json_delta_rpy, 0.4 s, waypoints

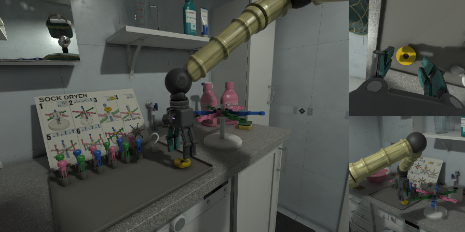R 719 -166 64, 1 0 -100, 100 -8 1, 70. Base. Camera 326 224 307, 71 -66 -22, -69 -72 -5

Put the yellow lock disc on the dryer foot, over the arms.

{"arm": {"position": {"x": -2.9, "y": -0.9, "z": -34.7}, "rotation": {"roll": 0.2, "pitch": -0.2, "yaw": 0.0}}, "base": {"forward": 0.1, "left": 0.0, "turn_left": 0.0}}
